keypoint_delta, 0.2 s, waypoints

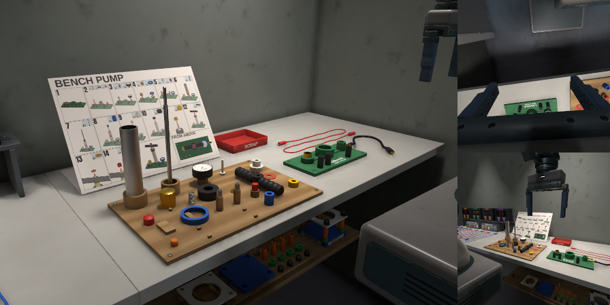R 439 99 748, 0 100 0, -82 0 -58, 110. Base. Camera 386, 0 34 94, 100 0 0

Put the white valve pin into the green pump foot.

R475512507467500478532500524 B500500500
